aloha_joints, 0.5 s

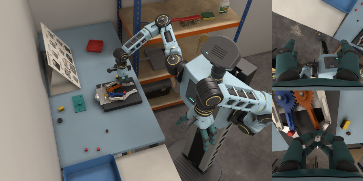R joints 67 129 -88 125 -86 73 -65, 201 -506 84, -6 3 -100, -48 -88 1, 0, tips 18 -6 131, 19 7 131, -19 5 132, -19 -7 132. L joints 162 15 -136 59 -26 115 -60, 411 169 532, 0 0 -100, 0 -100 0, 112, tips 19 66 131, 19 -66 131, -19 -66 131, -19 66 131. Torso joints 714. Base. Camera 927 424 1375, -43 -48 -76, -76 65 2
[2.820, 0.264, -2.366, 1.038, -0.453, 2.005, -1.051, 1.00, 0.019, 0.066, 0.131, 0.019, -0.066, 0.131, -0.019, -0.066, 0.131, -0.019, 0.066, 0.131, 1.173, 2.245, -1.534, 2.187, -1.500, 1.269, -1.141, 0.00, 0.018, -0.006, 0.131, 0.019, 0.007, 0.131, -0.019, 0.005, 0.132, -0.019, -0.007, 0.132, 0.714, 0.000, 0.000, 0.000]

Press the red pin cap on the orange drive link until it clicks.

[2.820, 0.264, -2.366, 1.034, -0.454, 2.008, -1.052, 1.00, 0.019, 0.066, 0.131, 0.019, -0.066, 0.131, -0.019, -0.066, 0.131, -0.019, 0.066, 0.131, 1.176, 2.210, -1.424, 2.197, -1.440, 1.368, -1.098, 0.00, 0.018, -0.003, 0.129, 0.019, 0.000, 0.128, -0.019, -0.001, 0.128, -0.019, 0.000, 0.128, 0.714, 0.000, 0.000, 0.000]
